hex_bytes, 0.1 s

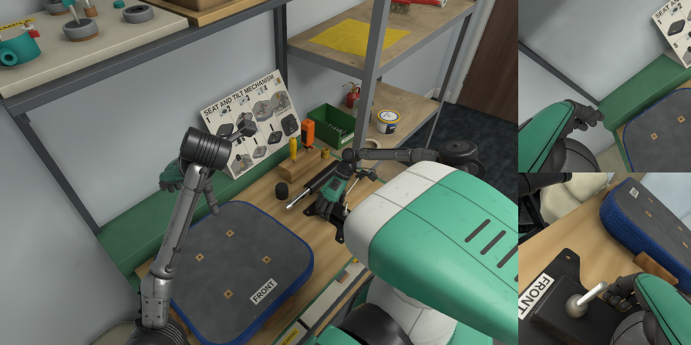R 203 989 802, 1 100 -1, -72 0 -69, 78, tips 15 0 125, 21 94 125, 4 93 125, -12 94 122, -28 95 107. L -169 512 471, -1 100 0, 70 0 -72, 96, tips 15 12 123, 21 -106 124, 4 -106 125, -13 -107 122, -28 -104 102. Base. Camera 1027, -5 69 72, 100 8 0

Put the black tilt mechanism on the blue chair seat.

8007FA80A7FC8077FF2FB800800800800800800800800800800800800800800800800800800800800800000800800800800800800800800800800800800800800800800800800
